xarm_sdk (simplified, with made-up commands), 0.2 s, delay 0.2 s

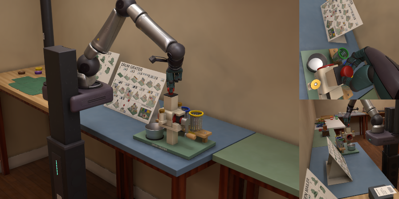R 264 -370 1180, 3 0 -100, 67 75 2, 22, tips 16 27 124, 24 66 126, 3 63 124, -10 43 56, -22 42 51. Base. Camera -1077 -1640 1759, 65 69 -32, 73 -69 0
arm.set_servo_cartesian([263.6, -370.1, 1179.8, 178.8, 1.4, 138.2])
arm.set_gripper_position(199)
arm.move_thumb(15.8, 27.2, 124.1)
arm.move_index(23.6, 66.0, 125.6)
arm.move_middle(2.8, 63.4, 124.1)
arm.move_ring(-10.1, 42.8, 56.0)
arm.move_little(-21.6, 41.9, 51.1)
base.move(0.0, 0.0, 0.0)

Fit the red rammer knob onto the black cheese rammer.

arm.set_servo_cartesian([262.4, -368.9, 1162.1, 178.8, 1.0, 138.1])
arm.set_gripper_position(69)
arm.move_thumb(23.9, 78.7, 93.2)
arm.move_index(19.5, 35.8, 112.5)
arm.move_middle(5.2, 39.3, 111.7)
arm.move_ring(-10.2, 43.0, 55.2)
arm.move_little(-21.3, 41.1, 51.9)
base.move(0.0, -0.1, 0.0)
